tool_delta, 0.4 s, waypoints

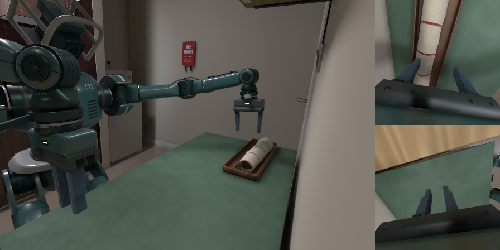R -178 212 293, 8 100 -4, -85 9 52, 27. L 259 210 809, 9 100 -3, -84 9 53, 76. Base. Camera 330, 1 25 97, 100 -5 0

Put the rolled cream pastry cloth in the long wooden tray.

R500500500 L500520473499501500500 B500500500
